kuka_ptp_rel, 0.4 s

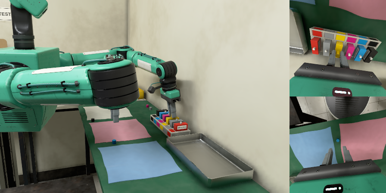R joints 100 36 -90 130 100 -89 81, 400 -99 111, 0 0 -100, -23 97 0, 34. L joints 97 18 -97 85 87 -82 80, 663 29 77, 18 2 -98, -22 97 -2, 15. Torso joints 504. Base. Camera 409 -997 428, 12 96 -25, 99 -11 2

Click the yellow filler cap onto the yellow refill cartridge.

R: PTP_REL {A1 -0.02, A2 0.00, A3 -0.01, A4 -0.07, A5 -0.01, A6 0.00, A7 -0.07}
L: PTP_REL {A1 -0.56, A2 -0.03, A3 -0.20, A4 -0.07, A5 -0.47, A6 0.41, A7 0.05}
L: GRIP(8.3)
